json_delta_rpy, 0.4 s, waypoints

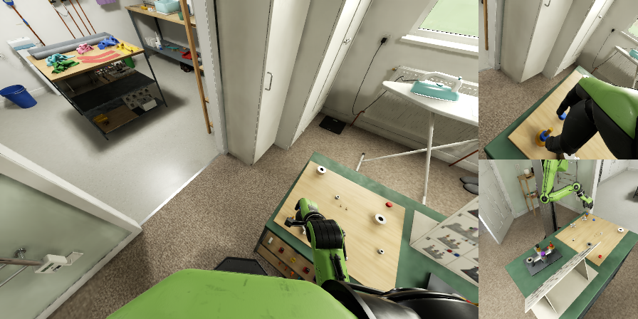R 348 -196 106, 4 12 -99, 95 -32 0, 26, tips 15 18 124, 15 75 126, 6 43 74, -10 40 66. Base. Camera 124 7 734, 60 5 -80, 9 -100 0

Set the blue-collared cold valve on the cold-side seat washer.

{"arm": {"position": {"x": -0.6, "y": 1.0, "z": -72.4}, "rotation": {"roll": 0.0, "pitch": 0.1, "yaw": 2.2}, "thumb": {"thumb_x": 0.2, "thumb_y": 0.7, "thumb_z": 0.0}, "index": {"index_x": -0.3, "index_y": -0.8, "index_z": 0.0}, "middle": {"middle_x": 0.0, "middle_y": 0.0, "middle_z": -0.1}, "ring": {"ring_x": 0.0, "ring_y": 0.0, "ring_z": 0.6}}}
